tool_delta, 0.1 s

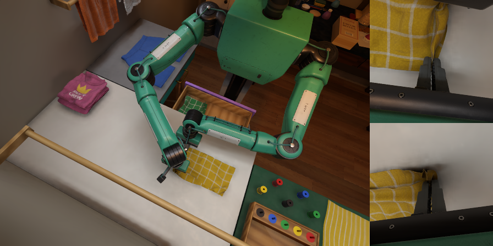R 39 865 255, 9 99 9, -91 4 41, 3. L 82 865 349, -5 98 -19, -90 4 43, 4. Base. Camera 1664, 8 87 49, 100 -9 0

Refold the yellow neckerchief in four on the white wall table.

R499492488499500500503 L501491489499500500496 B500500500
